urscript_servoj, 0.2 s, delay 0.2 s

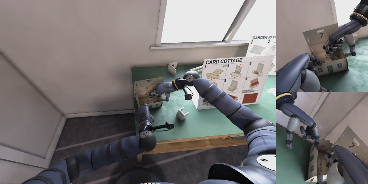R joints 31 51 -34 100 91 -65 -48, 499 -202 63, 5 16 -99, 30 94 17, 27, tips 15 18 107, 16 76 107, 6 44 74, -10 40 66, -21 39 59. L joints 28 4 -79 108 -33 -85 97, 433 -132 49, 45 -36 -82, -89 -22 -39, 53, tips 15 0 125, 15 -93 126, 6 -44 74, -10 -40 66, -22 -39 59. Torso joints 681. Base. Head -10 49. Camera 126 -14 590, 65 -12 -75, -18 -98 0
servoj([0.5382, 0.8832, -0.5962, 1.7447, 1.5928, -1.1300, -0.8465]) # right
rq_move(183) # right
set_thumb([0.015, 0.018, 0.107]) # right
set_index([0.016, 0.076, 0.107]) # right
set_middle([0.006, 0.044, 0.074]) # right
set_ring([-0.010, 0.040, 0.066]) # right
set_little([-0.021, 0.039, 0.059]) # right
servoj([0.4801, 0.0773, -1.3821, 1.8767, -0.5831, -1.4909, 1.6976]) # left
rq_move(113) # left
set_thumb([0.015, 0.000, 0.125]) # left
set_index([0.015, -0.093, 0.126]) # left
set_middle([0.006, -0.044, 0.074]) # left
set_ring([-0.010, -0.040, 0.066]) # left
set_little([-0.022, -0.039, 0.059]) # left
set_torso([0.681])
set_base([0.000, 0.000, 0.0000])
set_head([-0.1773, 0.8499])

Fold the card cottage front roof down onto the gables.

servoj([0.5458, 0.9401, -0.5515, 1.8436, 1.5997, -1.1235, -0.7260]) # right
set_thumb([0.016, 0.018, 0.106]) # right
set_index([0.016, 0.075, 0.107]) # right
set_ring([-0.010, 0.040, 0.065]) # right
set_little([-0.021, 0.040, 0.059]) # right
servoj([0.4803, 0.0768, -1.3797, 1.8724, -0.5735, -1.4873, 1.6960]) # left
rq_move(117) # left
set_index([0.015, -0.091, 0.126]) # left
set_ring([-0.010, -0.040, 0.067]) # left
set_little([-0.022, -0.039, 0.060]) # left
set_base([0.000, 0.000, 0.0004])
